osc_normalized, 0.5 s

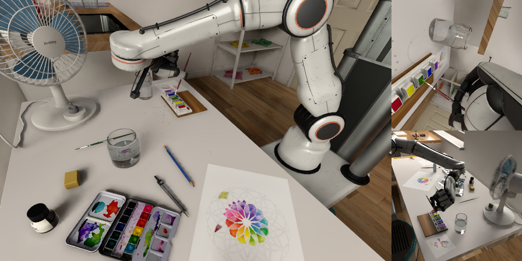R 364 -393 131, -90 2 -45, 2 -100 -8, 0, tips 24 56 155, 27 77 156, 9 64 89, -15 61 80, -31 57 75. Base. Camera 686 247 436, -41 -66 -63, -87 48 7

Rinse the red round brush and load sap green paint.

[0.003, -0.016, -0.002, 0.000, 0.000, 0.000, 1.00, 0.000, 0.000, 0.000, 0.000, 0.000, 0.000, 0.000, 0.000, 0.000, 0.000, 0.000, 0.000, 0.000, 0.000, 0.000, 0.000, 0.000, 0.000]
